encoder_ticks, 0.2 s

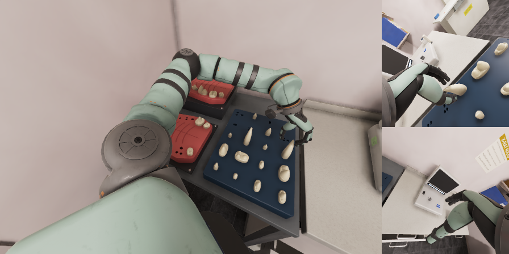R joints 146 67 -91 84 -109 115 -171, 430 -173 489, 0 0 -100, 100 0 0, 81, tips 13 -10 103, 18 89 104, 3 90 105. L joints 85 67 -81 101 -87 53 148, 500 150 88, -1 0 -100, -44 90 1, 33, tips 13 -16 105, 20 -62 105, 6 -62 105. Torso joints 308. Base. Head 58 44. Camera 69 70 469, 33 62 -71, 85 -52 -6
3714,2809,1017,3001,804,3356,108,81,13,-10,103,18,89,104,3,90,105,3020,2815,1130,3200,1061,2649,3736,33,13,-16,105,20,-62,105,6,-62,105,308,0,0,2048,2713,2544

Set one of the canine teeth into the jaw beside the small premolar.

3715,2808,1017,3001,805,3357,108,81,13,-10,103,18,89,104,3,90,105,3003,2774,1111,3185,1005,2597,3824,33,13,-16,105,20,-62,105,6,-62,105,308,0,0,2048,2713,2544
